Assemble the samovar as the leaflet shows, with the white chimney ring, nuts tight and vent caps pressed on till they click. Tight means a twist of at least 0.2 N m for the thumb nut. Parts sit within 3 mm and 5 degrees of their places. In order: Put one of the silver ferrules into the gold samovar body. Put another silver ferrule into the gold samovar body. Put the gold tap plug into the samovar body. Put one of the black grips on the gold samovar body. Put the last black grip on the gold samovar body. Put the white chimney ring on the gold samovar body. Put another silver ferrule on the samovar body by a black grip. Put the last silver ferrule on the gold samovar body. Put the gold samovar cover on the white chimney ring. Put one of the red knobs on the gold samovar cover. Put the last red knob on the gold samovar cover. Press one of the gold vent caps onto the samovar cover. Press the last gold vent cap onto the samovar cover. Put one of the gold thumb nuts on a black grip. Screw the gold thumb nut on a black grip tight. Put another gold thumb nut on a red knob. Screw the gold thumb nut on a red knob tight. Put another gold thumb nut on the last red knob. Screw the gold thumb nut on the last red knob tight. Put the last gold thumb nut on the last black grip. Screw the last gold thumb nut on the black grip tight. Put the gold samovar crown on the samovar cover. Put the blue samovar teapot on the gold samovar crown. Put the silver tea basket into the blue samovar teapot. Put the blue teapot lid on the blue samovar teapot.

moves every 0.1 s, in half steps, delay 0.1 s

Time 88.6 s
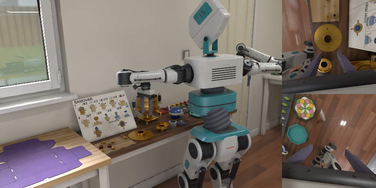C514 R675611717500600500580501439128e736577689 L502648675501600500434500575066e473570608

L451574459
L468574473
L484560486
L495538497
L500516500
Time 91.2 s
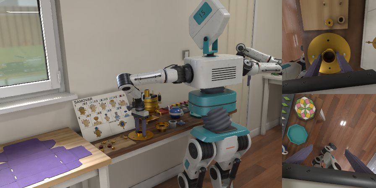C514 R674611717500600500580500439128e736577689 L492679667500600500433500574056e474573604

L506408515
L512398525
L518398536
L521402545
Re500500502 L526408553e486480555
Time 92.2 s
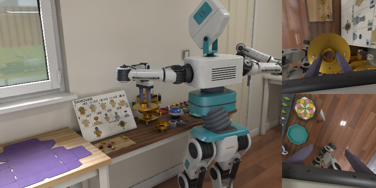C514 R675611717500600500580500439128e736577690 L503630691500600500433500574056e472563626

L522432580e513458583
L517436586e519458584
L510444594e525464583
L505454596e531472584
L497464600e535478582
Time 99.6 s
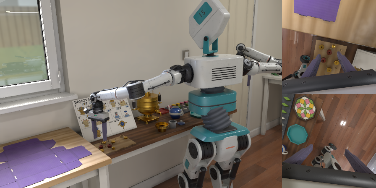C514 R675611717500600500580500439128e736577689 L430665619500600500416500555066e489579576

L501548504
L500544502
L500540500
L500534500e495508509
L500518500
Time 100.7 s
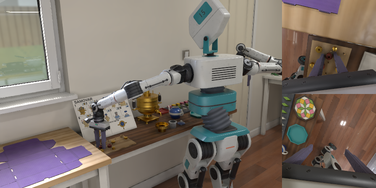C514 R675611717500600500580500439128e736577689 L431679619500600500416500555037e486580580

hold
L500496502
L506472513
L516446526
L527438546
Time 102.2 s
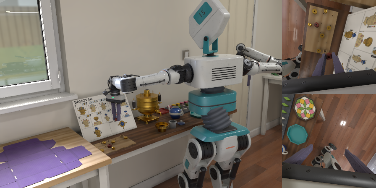C514 R675611717500600500580500439128e736577689 L454649662499600499416500555025e479574591

L545456584
L547456584
L547456582
L545456582
L545456582e494462578
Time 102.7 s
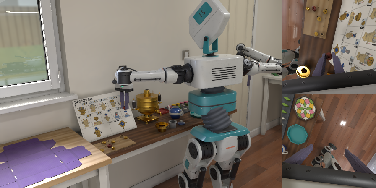C514 R675611717500600500580500439128e736577689 L467636685500600499416500555025e473567610

L547456584
L545456584502500500500
L547458582
L547456582
L547458584e523466584
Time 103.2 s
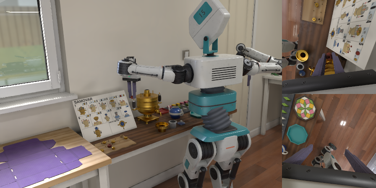C514 R675611717500600500580500439128e736577689 L480624708500600499416500555025e473557634

L545462584e529468585
L543474582e532478580
L541490573e533486572
L525512547
L509526517
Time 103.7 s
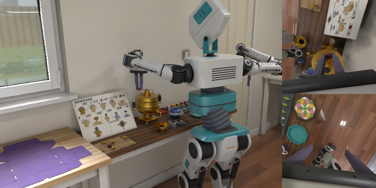C514 R675611717500600500580500439128e736577689 L494616732500600499416500555025e482550659

L500520502
L500508500
hold
hold
L500508498
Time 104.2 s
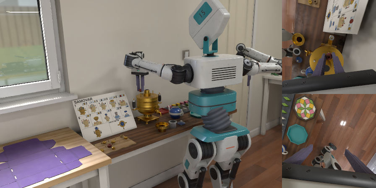C514 R675611717500600500580500439128e736577689 L494619733500600500416500555025e482551659

L500516498
L498520500
L498522500
L500536498
L500546500
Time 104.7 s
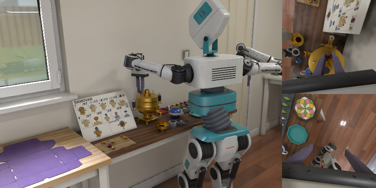C514 R675611717500600500580500439128e736577689 L494623733500600500416500555025e482553659

L500534500
L500516500
hold
hold
hold
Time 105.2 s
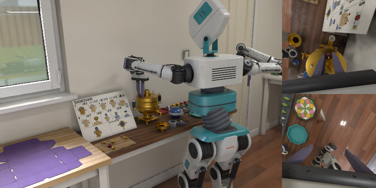C514 R675611717500600500580500439128e736577689 L494630733500600500416500555025e481556659

L500502500500500500511
hold
hold
hold
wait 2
L499490494500494500500
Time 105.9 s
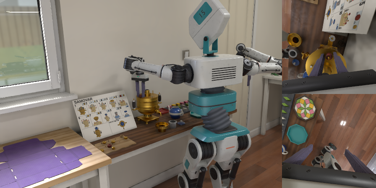C514 R675611717500600500580500439128e736577689 L494631733500600500416500555036e481556659

L493470483500484500500
L482464460500478500500
L467478430500476500500e473492429
L458496411500476500500e470500411
L458508407500478498500
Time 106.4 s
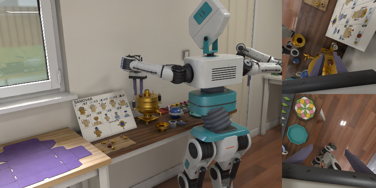C514 R675611717500600500580500439128e736577689 L487625718499600501407499537036e476555644

L458514407498480498500
L458514407498478500500
L458516407498478500500
L458516407498478500500
L458516407498478500500
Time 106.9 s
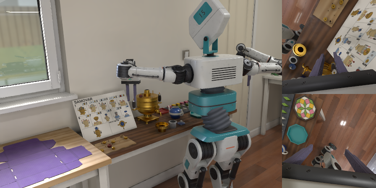C514 R675611717500600500580500439128e736577689 L475629692500600500401500517036e472563617

L458518409500480500500
L458520409498480498500
L458522409498478500500
L460524409498476500500
L460526409498476500500e534540430
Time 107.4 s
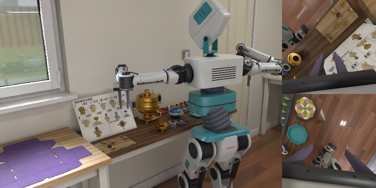C514 R675611717500600500580500439128e736577689 L464635667500600501400500496036e478573593

L458530411498476500500
L460534413500474500500
L460538413500474500500
L461540415498474500500
L461544417498476500500e536522460
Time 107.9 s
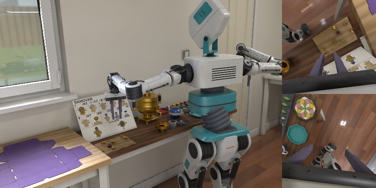C514 R675611717500600500580500439128e736577689 L453645643501600500404501471036e489582577

L461548419498480502500e535522464
L464554425500480502500e530516471
L467560430500476500500e525514478
L476560447498476500500e516512487
L488554472498482502500
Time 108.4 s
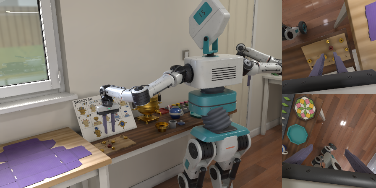C514 R675611717500600500580501439128e736577689 L444660623501600500413501451036e496587570

L497536492500490502500
L500514498
L500502500500498500500
hold
hold
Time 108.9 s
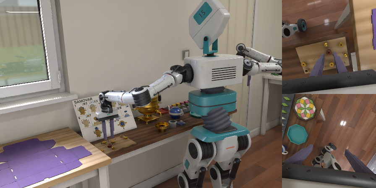C514 R675611717500600500580500439128e736577690 L443665622500600500415500447036e496587570

L500522502
L500542502
L500548502
L500544502e495510509
L500540500e499514506
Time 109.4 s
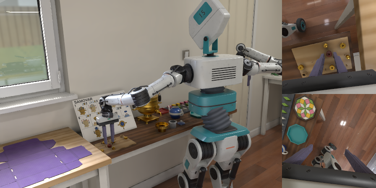C514 R675611717500600500580500439128e736577689 L443675622500600500415500447036e495588572

L500534498
L500520500
hold
hold
hold
L500500500500500500464
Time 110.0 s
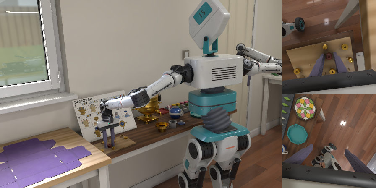C514 R675611717500600500580500439128e736577689 L443680622500600500415500447036e495589572

hold
hold
hold
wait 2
L500496502500502500500
L508470513500508500500
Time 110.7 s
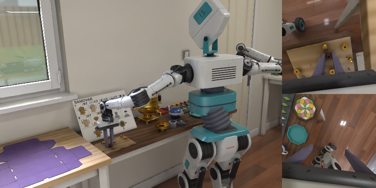C514 R675611717500600500580500439128e736577689 L443679622500600500415500447024e495589572

L516442528500514500500
L530434548498514500500
L541436569500514500500e486490512
L545442580500514498500e477490522
L547448582500514498500e470488531
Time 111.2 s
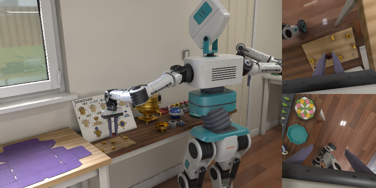C514 R675611717500600500580500439128e736577690 L452662637499600500409499459024e492585574

L549450584500514498500e465482538
L549450586500514498500e462480544
L549450586502516498500
L549450584502516500500
L549450584500516500500
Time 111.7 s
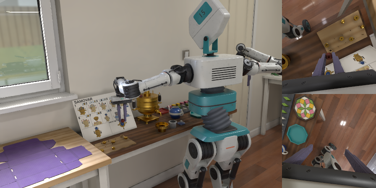C514 R675611717500600500580500439128e736577689 L464650658500600500404500471024e484581584

L549452584500516498500
L549452586502516498500
L549450586502514500500
L549452584500514500500
L549454586500514498500
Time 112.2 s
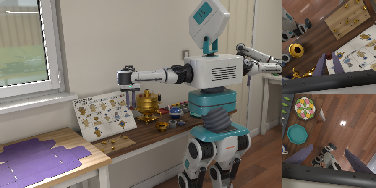C514 R675611717500600500580500439128e736577689 L478636682499600500401499486024e474568605

L550454588502514498500e495446590
L550456588502516500500e504446590
L549458586502516500500e512450591
L552462587502516500500
L552464589502516500500
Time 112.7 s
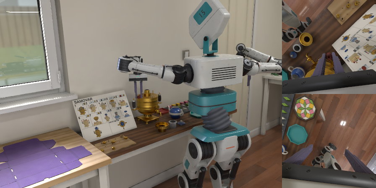C514 R675611717500600500580500439128e736577689 L492624706500600499400500501024e474553631

L552468591502516500500
L552472591502518500500
L552474591502518500500e546476590
L553478593502514500500
L553482593502512500500
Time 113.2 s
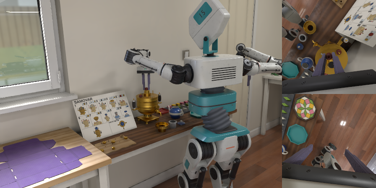C514 R675611717500600500580500439128e736577690 L507615732500600500401500517024e483545657

L552496587502516500500
L544508578502518502500
L528524550502514502500
L509532519502510500500
L498522502
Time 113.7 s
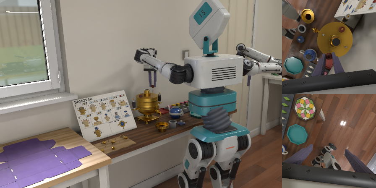C514 R675611717500600500580500439128e736577690 L518618751500600500405500531024e498548679

hold
hold
hold
L500510500e502496502
L500518500
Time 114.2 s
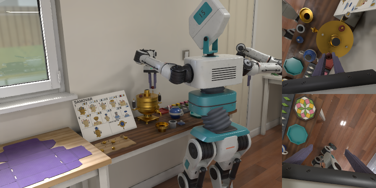C514 R675611717500600500580500439128e736577690 L518619751500600500405500531024e498548678

L500520500
L500524500
L500536498
L500544500
L498532500
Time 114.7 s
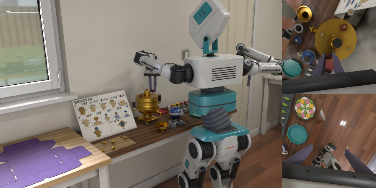C514 R675611717500600500580500439128e736577689 L518627751500600500405500531024e497551679

L500516500
L500506500
hold
hold
L500502500498500502512
hold
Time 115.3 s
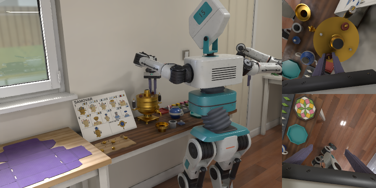C514 R675611717500600500580500439128e736577689 L518631751500600500405500531024e497553679

L500502500500500500500
hold
hold
hold
L500482498
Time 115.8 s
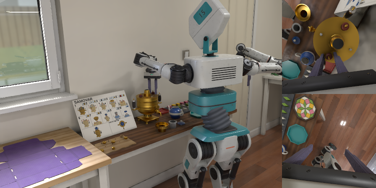C514 R675611717500600500580500439128e736577689 L518631751500600500405500531036e497553679

L497450496
L491428481500498500500e492460477
L479426457
L465448432500498500500
L457480418
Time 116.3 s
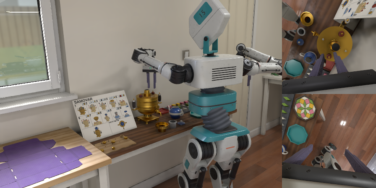C514 R675611717500600500580500439128e736577689 L514615742500600501405499530036e491545670

L454506412498498500500
L456522410e451510416
L456530410498498498500e457512416
L454532412
L454532412
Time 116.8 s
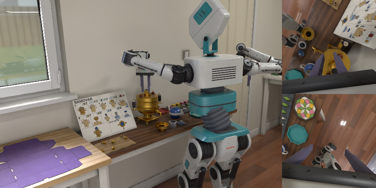C514 R675611717500600500580501439128e736577689 L501620717500600501404500529036e478548645

L456532412498498500500
L456530412
L456530412
L456532410498498500500
L456532410
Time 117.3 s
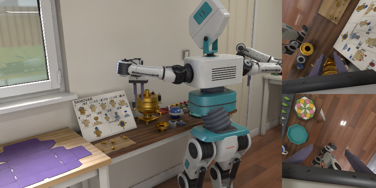C514 R675611717500600500580500439128e736577689 L489629692500600500404500527036e472560619

L456530412
L456530412498498500500
L456530412
L456530412
L456532412e542556417
